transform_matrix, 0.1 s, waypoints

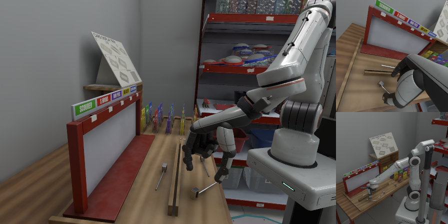R 513 106 85, 12 7 -99, 63 -78 2, 40, tips 21 24 177, 21 109 178, 9 62 106, -14 57 94, -30 55 85. Base. Camera 747 511 356, -28 -93 -24, -96 28 4
matrix: 0.767 0.631 0.118 0.513 0.627 -0.776 0.072 0.106 0.137 0.019 -0.990 0.085; gripper: 0.040; thumb: 0.021 0.024 0.177; index: 0.021 0.109 0.178; middle: 0.009 0.062 0.106; ring: -0.014 0.057 0.094; little: -0.030 0.055 0.085
base: 0.000 0.000 0.000

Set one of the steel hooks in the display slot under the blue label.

matrix: 0.835 0.452 0.315 0.511 0.431 -0.892 0.136 0.106 0.343 0.022 -0.939 0.073; thumb: 0.021 0.023 0.177; ring: -0.014 0.057 0.093; little: -0.029 0.055 0.085
